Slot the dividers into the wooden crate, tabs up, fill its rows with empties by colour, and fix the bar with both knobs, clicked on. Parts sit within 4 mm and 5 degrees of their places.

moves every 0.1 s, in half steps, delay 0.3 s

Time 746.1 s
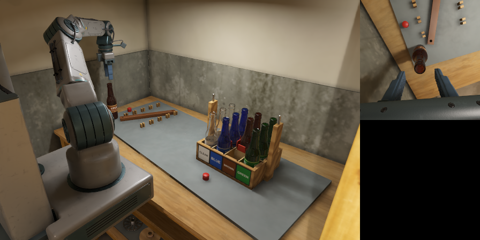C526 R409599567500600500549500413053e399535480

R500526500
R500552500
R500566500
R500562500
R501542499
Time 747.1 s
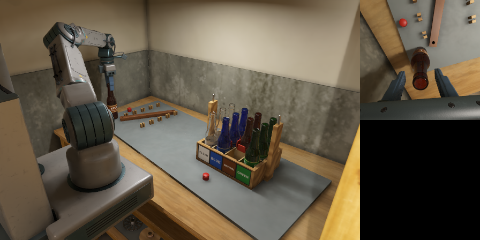C526 R408614567500600500550500413053e397539481

R501498499500500500460
R500498500500500500460
R500500500500500500490
R500500500500500500490
R501500499500500500490
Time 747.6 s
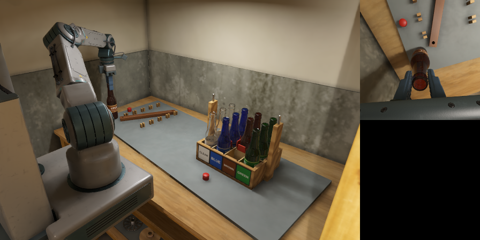C526 R408614567500600500550500413027e397539481

hold
hold
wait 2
R500474500e499498499
R501448499
R512420490
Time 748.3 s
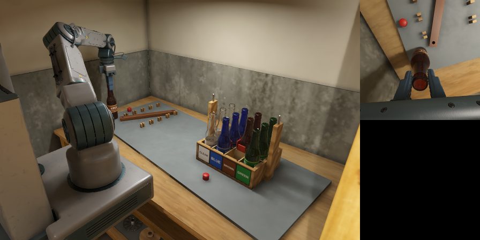C526 R408614567500600500550500413027e397539481

R530410476
R557424455
R579450434e506432452
R596472419
R600478415
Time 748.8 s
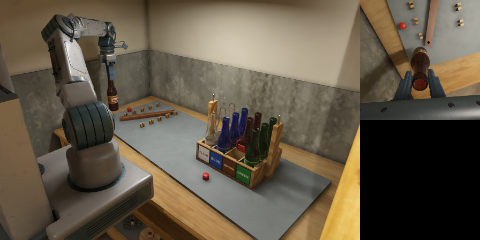C526 R412598564500600500550500413027e398533478

R601482411
R601482411e526442451
R599482409e528448452
R598482408e533450452
R595482405e537452450
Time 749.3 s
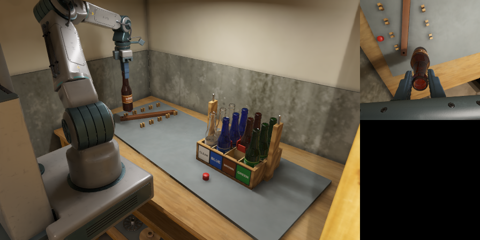C526 R437591544500600500550500413027e403516465

R595480402e539454449
R593480404e542456449
R592482402e544460448
R592482402e546464447
R590482401e547466446
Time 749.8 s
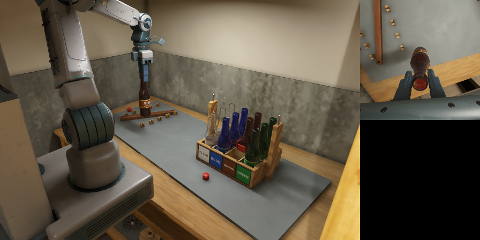C526 R461587520500600500550500413027e411503453

R589480400e547468446
R589480400
R589482400
R589482400
R589482400e543486453
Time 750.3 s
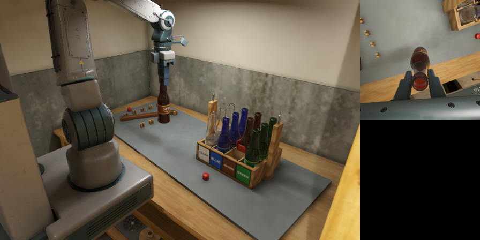C526 R486582492500600500550500413027e426492436

R589482400e538490464
R591482404e536496479
R594480407e534500498
R599480409500502497500e534506525
R601482416e539514552
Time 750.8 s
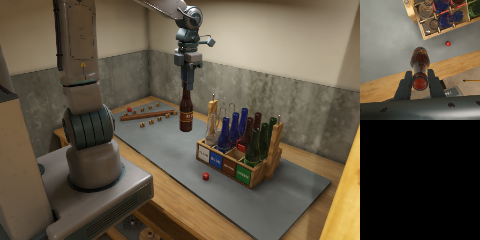C526 R507578469500600500550500413027e435489427

R605490433e553526575
R607496451e573536580
R604514478
R592532503
R569542517
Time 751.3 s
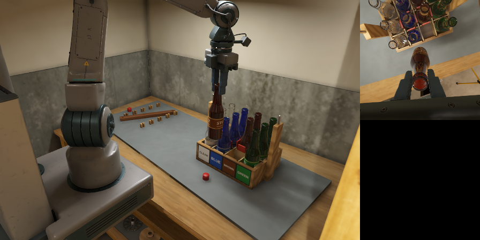C526 R532575449501600500549500413027e446491435

R543540521
R519526512
hold
R500500500
hold
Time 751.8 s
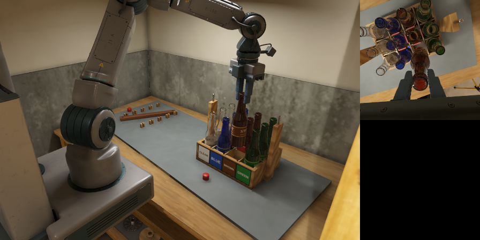C526 R550583450501600499549499413027e464502450

hold
R500510500
R499524499
R500540500
R500550500e514516518
R499562501e518520522
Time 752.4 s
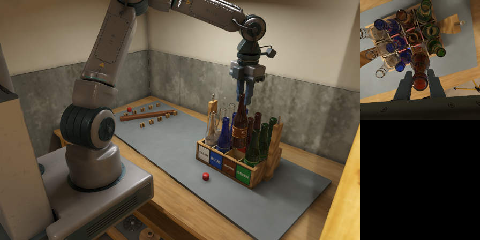C526 R550585450501600500549499413027e465503451

R499570501e521522522
R500572500e523522519
R500568497e525522517
R500552500e520518513
R499536501501500501500e513514509
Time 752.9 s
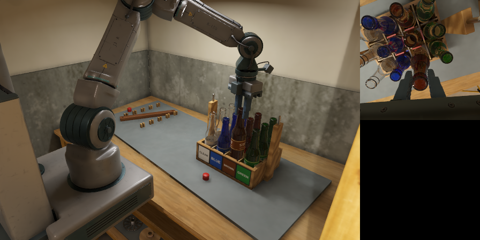C526 R550598450501600500549499413027e468506455

R500518500
hold
hold
hold
hold
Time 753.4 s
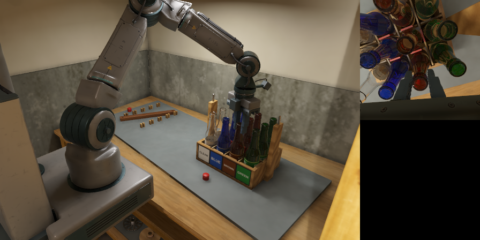C526 R550611450500600500549500413027e473511458

R499500499500500500511
hold
hold
hold
hold
hold
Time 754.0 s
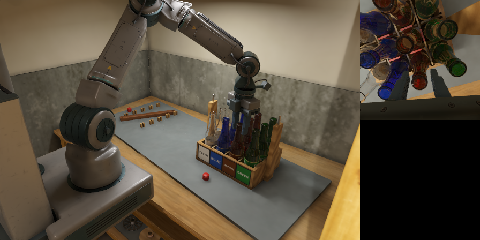C526 R550611450501600500549500413038e473510458

R500474500
R499446501
R492418512
R477410525
R457424556500502500500e439472493
R438446579499504501500e431480505
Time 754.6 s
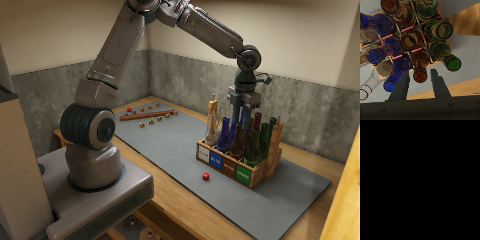C526 R550604450501600500549500413038e471509456

R425466597499504501500e428486510
R420476603500506500504e430490509
R417488603500506500500e434496513
R418502604e443502518
R420516605499504501500e449510526
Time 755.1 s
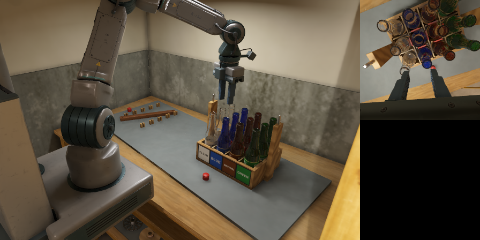C526 R537588468501600500547500412038e456502455

R420526605501506501505e452516529
R418530604501506501500e453522533
R418530604500504500500e455526535
R418528604500504500500e455530537
R417528606501504501503e458534537
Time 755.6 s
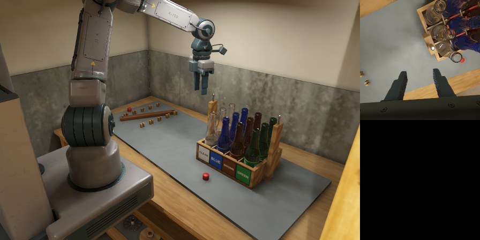C526 R516591495501600500543500409047e440503460

R418528604501504501500e461538540
R420530606500506500500
R420530606500506500500
R418530604
R418528604501504501500e472552542
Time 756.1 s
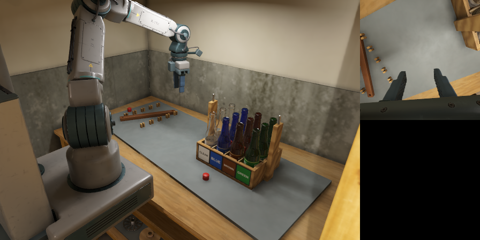C526 R495598521501600500539500408050e429511469

R420528603501506501500e474558544
R418528604e479562543
R420528603500504500500
R424528598500504500500
R432526589500504500500
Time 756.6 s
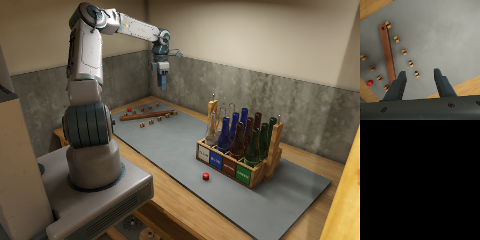C526 R474606548500600499534499406050e421524480

R448520569501504501500
R465512547
R484504523
R495500509
hold
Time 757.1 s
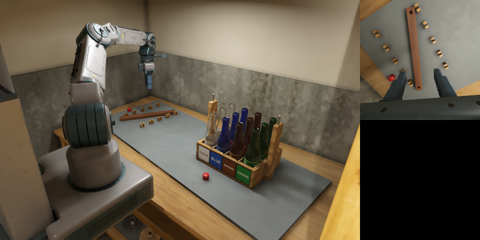C526 R457612570500600499531499405050e421540490

hold
R501522499
R501546499e490520508
R500576500e486534512
R501592501
R500604500
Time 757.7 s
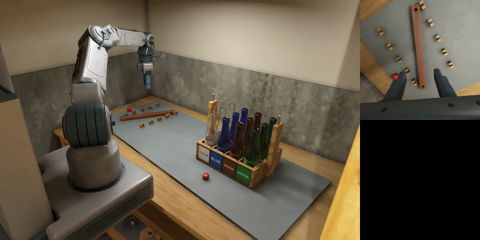C526 R455613572500600500531500405050e422543492

R500606500
R500604500
R501596499
R501574499e498546511
R500552500e499534507
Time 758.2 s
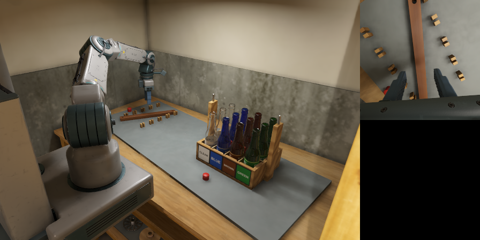C526 R455637572500600499531500405050e420553495

R499530501
R500514500
hold
hold
R500500500
